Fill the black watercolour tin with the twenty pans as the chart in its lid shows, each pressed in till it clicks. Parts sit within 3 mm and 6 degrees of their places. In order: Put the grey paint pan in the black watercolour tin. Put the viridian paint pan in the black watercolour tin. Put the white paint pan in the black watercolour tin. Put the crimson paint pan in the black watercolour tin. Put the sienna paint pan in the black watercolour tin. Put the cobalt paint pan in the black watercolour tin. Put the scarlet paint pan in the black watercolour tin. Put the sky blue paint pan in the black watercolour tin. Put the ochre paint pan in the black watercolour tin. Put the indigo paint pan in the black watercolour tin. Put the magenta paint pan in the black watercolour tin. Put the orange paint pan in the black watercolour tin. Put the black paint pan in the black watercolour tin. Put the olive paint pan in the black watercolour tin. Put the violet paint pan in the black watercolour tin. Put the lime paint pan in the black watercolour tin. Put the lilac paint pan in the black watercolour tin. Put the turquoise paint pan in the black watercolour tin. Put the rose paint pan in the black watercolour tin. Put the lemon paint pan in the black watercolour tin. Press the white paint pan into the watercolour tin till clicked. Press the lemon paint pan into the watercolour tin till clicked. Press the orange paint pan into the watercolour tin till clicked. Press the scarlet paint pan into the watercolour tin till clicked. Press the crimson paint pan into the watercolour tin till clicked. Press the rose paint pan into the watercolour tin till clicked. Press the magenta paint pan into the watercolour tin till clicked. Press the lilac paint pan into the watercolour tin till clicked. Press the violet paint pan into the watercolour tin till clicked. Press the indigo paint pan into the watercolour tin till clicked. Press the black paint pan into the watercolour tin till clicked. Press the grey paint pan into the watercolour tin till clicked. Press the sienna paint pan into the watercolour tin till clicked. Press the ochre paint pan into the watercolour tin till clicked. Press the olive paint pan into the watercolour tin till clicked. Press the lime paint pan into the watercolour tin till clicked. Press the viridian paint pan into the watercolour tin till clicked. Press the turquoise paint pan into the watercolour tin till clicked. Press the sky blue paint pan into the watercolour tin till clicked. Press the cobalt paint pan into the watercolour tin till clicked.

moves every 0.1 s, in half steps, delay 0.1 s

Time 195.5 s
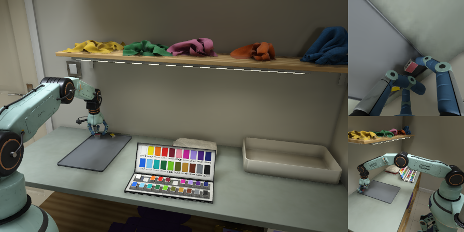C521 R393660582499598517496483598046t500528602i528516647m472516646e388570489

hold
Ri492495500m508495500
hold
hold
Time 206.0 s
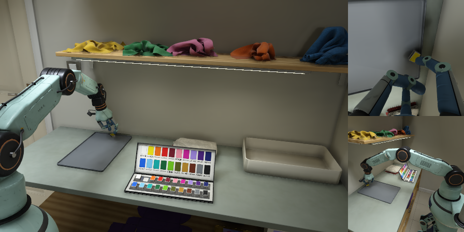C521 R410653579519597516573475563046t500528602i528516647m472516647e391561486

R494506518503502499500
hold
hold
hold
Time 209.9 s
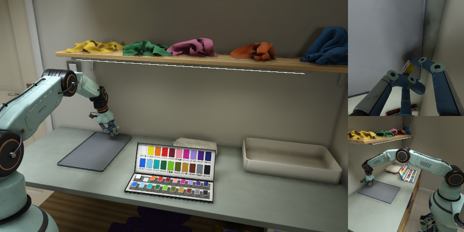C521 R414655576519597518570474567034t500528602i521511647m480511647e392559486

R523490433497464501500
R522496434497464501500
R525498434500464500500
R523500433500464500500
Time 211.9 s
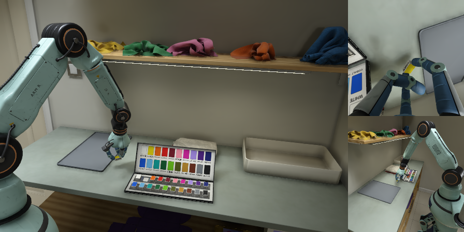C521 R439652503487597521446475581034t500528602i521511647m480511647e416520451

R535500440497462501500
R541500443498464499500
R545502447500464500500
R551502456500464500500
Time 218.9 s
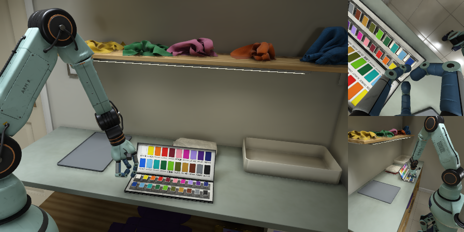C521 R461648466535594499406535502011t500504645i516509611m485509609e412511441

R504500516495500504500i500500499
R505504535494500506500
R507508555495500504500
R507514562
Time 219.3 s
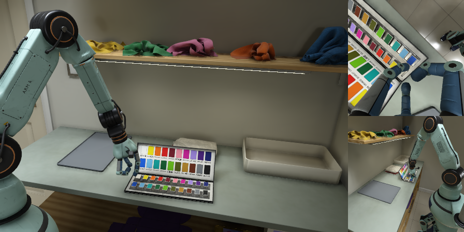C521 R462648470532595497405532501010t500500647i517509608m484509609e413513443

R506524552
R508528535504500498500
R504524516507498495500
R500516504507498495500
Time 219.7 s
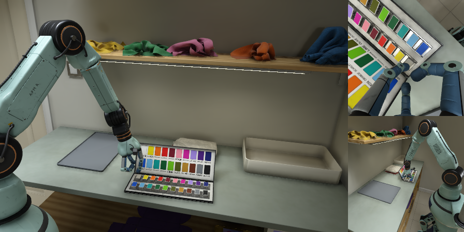C521 R464653481532595496405532501010t500500647i516509608m483509609e415519451

hold
hold
hold
R497526501
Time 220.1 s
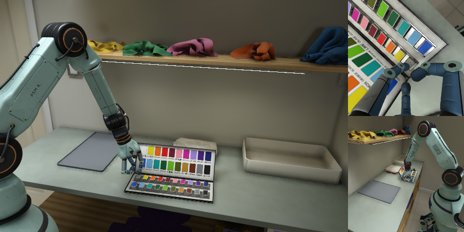C521 R464655482534594499406534502010t500500647i516509608m483509609e416520451

R496548502
R498534503
Rt500499501
hold
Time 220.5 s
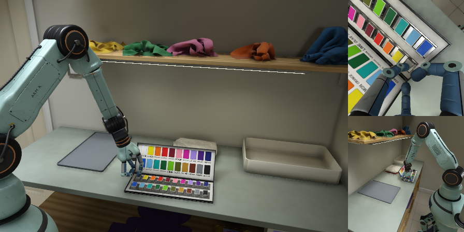C521 R463658482535594500406535502010t500499646i516509608m483509609e417522453

Rt500501500
R501526503
R501504503t500502501
R506484501
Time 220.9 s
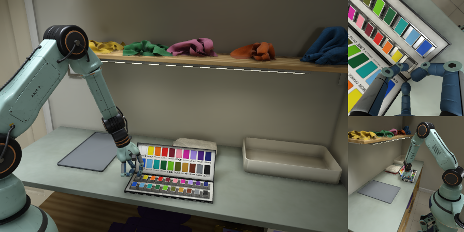C521 R463658482535594500406535502010t500498646i516509608m483509609e416522453

R533484496499494509500t500502501
R554496490501486514500
R542522492500490512500
R515536497500496504500t500500499
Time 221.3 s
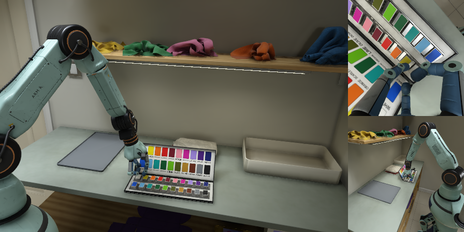C521 R471657481528596501404528496010t500501647i516509608m483509609e420521450

R498530499
R496528500t500496502
hold
hold
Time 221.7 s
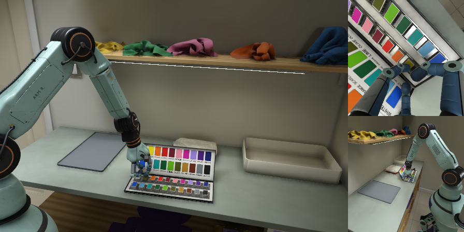C521 R472658481528596502404528496011t500502644i516509608m483509609e422523450

R496502500
R500482500500500500500
R530484497500508493500t500497503
R552498491501514487500t500500501
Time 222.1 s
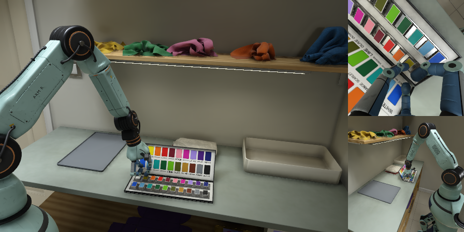C521 R473656481529596501404529497010t500499647i516509608m483509609e422522450

R538524494501510491500t500501500
R513536498
R498530499498500499500
Rt500499501
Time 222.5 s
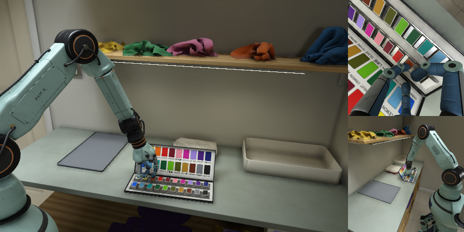C521 R479658480535594500406535503010t500501646i516509608m483509609e425524450

hold
hold
R497504501
R503484499499500502500
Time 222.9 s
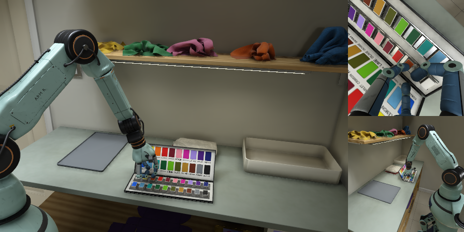C521 R479658480535594500406535502009t500500646i516509608m483509609e425525451

R531486495500500493500
R550498490501498487500
R536522493501500491500
R514536499
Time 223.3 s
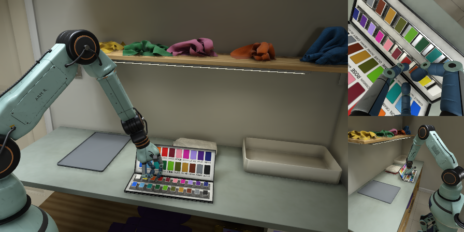C521 R486657478540592500408540502009t500500647i516509608m483509609e426525450

R499530502
hold
hold
hold
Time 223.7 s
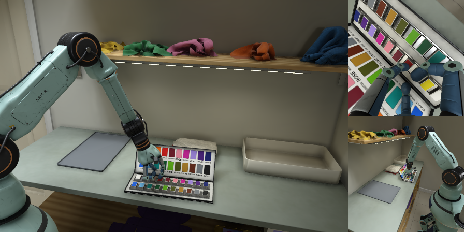C521 R487658478542591500409542503009t500500646i516509608m483509609e427526451

R502504501
R506484501
R533484496t500500501
R552498491
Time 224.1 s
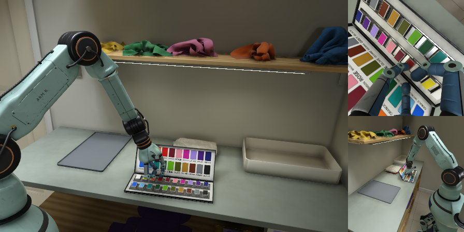C521 R488656479541591499409541502009t500500647i516509608m483509609e427526450

R539522493
R514534499t500500499
R498530499
hold
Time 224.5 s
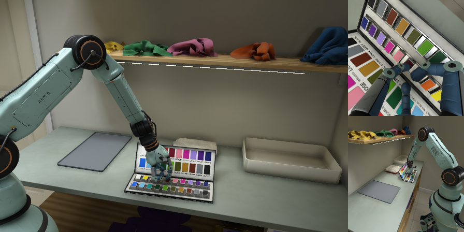C521 R495658477541591500409541503009t500500646i516509608m483509609e431528449

R500526500
Rt500501501
R500522500t500501501
R500502500t500502501
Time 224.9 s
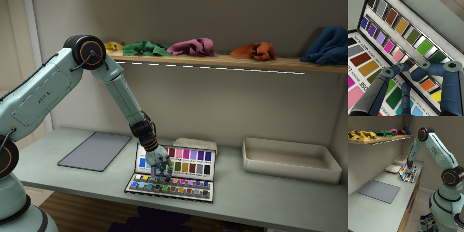C521 R495658477542591500409542503010t500500645i516509608m483509609e431529449

R504484500
R531484495t500501501
R552498491t500499501
R539524493
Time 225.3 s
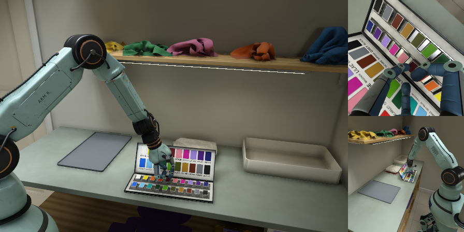C521 R499656476541591499409541502010t500501647i516509608m483509609e431528448

R514536499t500499500
R499530502
hold
hold
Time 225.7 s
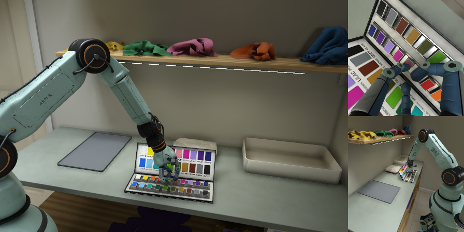C521 R503658476542591500409542503010t500501645i516509608m483509609e435531448

R500504500t500498502
R504484500t500498502
R533484496t500498502
R552498491t500500501
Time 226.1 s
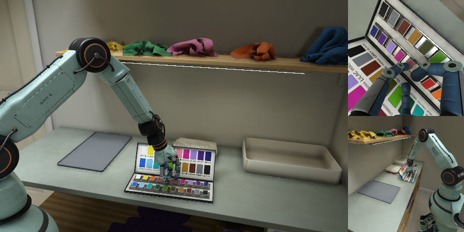C521 R504656476541591499409541502010t500499647i516509608m483509609e434530447

R539524493t500501500
R513538498t500501499
R498532499
hold
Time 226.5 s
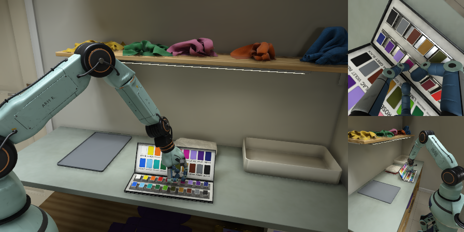C521 R511658475541591500409541503009t500500646i516509608m483509609e439533446

hold
R500504500t500501500
R504484500t500501501
R531484495
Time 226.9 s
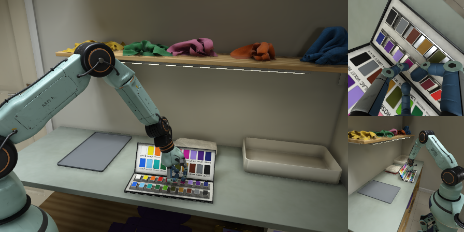C521 R511657475541591499409541502010t500499646i516509608m483509609e438533446

R552498491
R539524493
R513538498
R498534499t500498501
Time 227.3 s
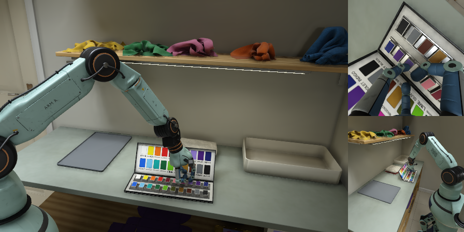C521 R519657473541591500409541503011t500502645i516509608m483509609e442536445

hold
hold
hold
R497504501
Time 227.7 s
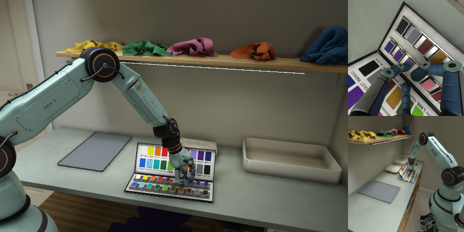C521 R519658473542591500409542503010t500501645i516509608m483509609e443537445

R503484499t500499503
R533484496t500499502
R552498491t500500501
R538524494t500500499
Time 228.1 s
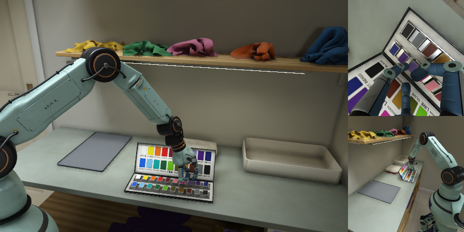C521 R523656473541591499409541502010t500499648i516509608m483509609e443536444

R515538497t500501499
R498534499
R496532500
hold
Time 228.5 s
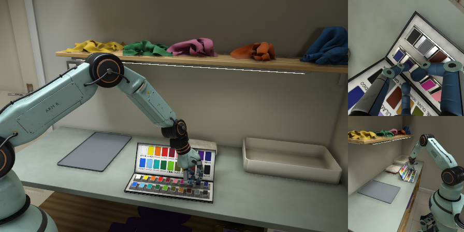C521 R527658472542591500409542503010t500501646i516509608m483509609e446540444

hold
R497506501t500499502
R503484499
R531484495t500499501
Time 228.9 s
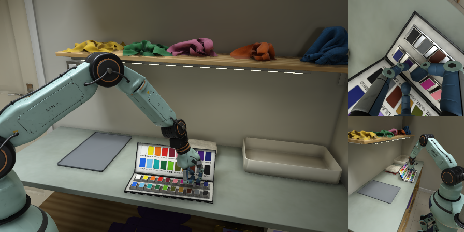C521 R526657472541591499409541502009t500500647i516509608m483509609e446540443

R552498491t500500499
R538526494t500500499
R514540499
R500534500
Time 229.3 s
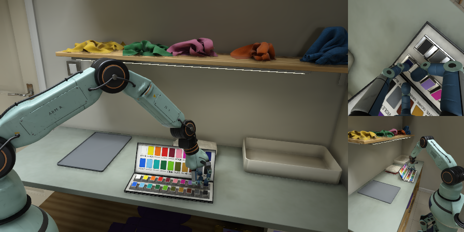C521 R535658471541591499409541503010t500501645i516509608m483509609e450544442

Rt500500501
R497532501
hold
R496526502t500499503
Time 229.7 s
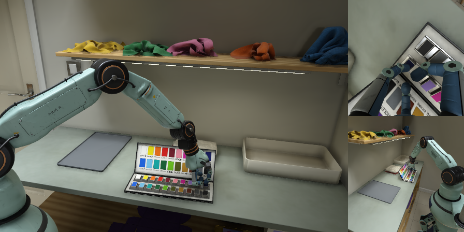C521 R535658471542591500409542503010t500502644i516509608m483509609e450545442

R496504502
R497484498t500500502
R496482475500506500500t500499502
R490490450500514500500t500499501
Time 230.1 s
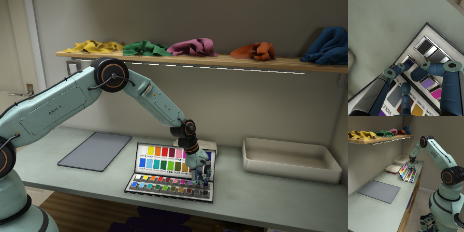C521 R534656470541591499409541503010t500501647i516509608m483509609e449543442

R487502439500518500500t500499500
R490508441500518500500
R495526465t500500499
R497540489500504500500
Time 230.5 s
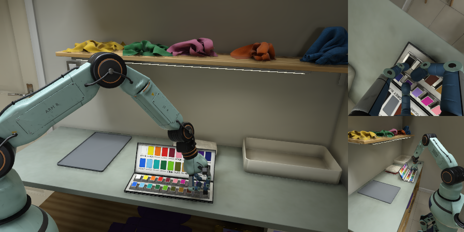C521 R532657458541591494410541514009t500500647i516509608m483509609e449539438

R497536498
hold
R499534497
Rt500502501
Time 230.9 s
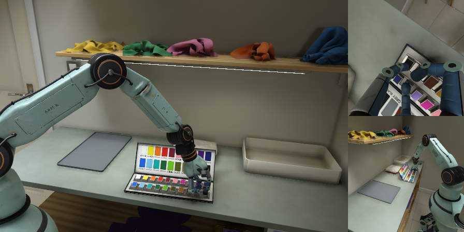C521 R532658457542590494411543515010t500499646i516509608m483509609e450540438

R498528499
R498506499
R494486499498502503500
R470486503499516502500
R447496511500526500500
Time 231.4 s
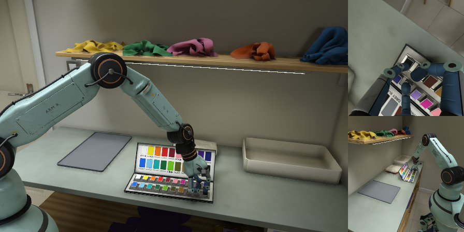C521 R532657457541591493410541515010t500500647i516509608m483509609e449539438

R460524509500520500500t500499500
R486542504
R497538501
R498536499
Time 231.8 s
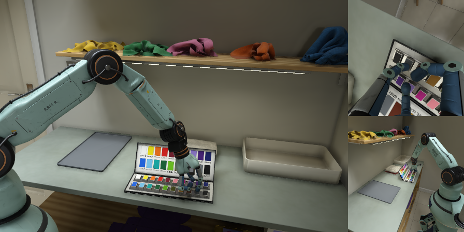C521 R524658459541591488414542527009t500500646i516509608m483509609e446537441

hold
Rt500502500
R501530498
R501508498
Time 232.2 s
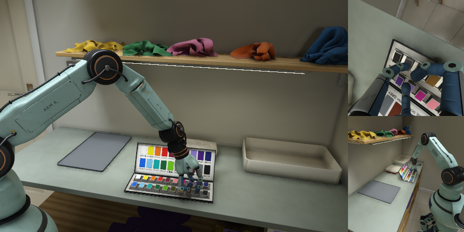C521 R524658459541590488414543527010t500499646i516509608m483509609e446538441

R496484500t500503500
R470484503t500503500
R447496508t500501500
R458524508t500499500
